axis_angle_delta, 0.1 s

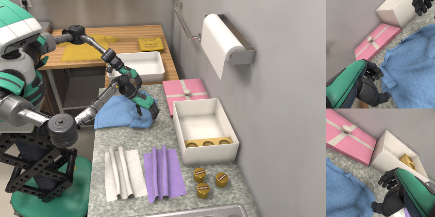R 609 -124 74, 3 0 -100, 98 -21 3, 47, tips 15 15 124, 21 78 125, 4 77 126, -13 78 122, -28 80 109. L 545 128 57, 2 -1 -100, -99 15 -2, 42, tips 15 -18 125, 21 -75 126, 4 -75 125, -12 -75 122, -28 -78 109. Base. Camera 552 -1064 890, 11 76 -64, 99 -14 0

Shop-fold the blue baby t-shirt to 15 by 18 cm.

right position: 1.5 -0.1 -0.4; rotation: -0.03 -0.19 -0.98 2.5; gripper: 4.7; thumb: 0.0 0.0 0.0; index: 0.0 0.0 0.0; middle: 0.0 0.0 0.0; ring: 0.0 0.0 0.0; little: 0.0 -0.1 0.0
left position: 0.9 0.0 -0.3; rotation: -0.06 -0.83 0.55 0.4; gripper: 4.2; thumb: 0.0 0.0 0.0; index: 0.0 0.0 0.0; middle: 0.0 0.1 0.0; ring: 0.0 0.0 0.0; little: 0.0 0.0 0.0
base: 0.0 0.0 0.0
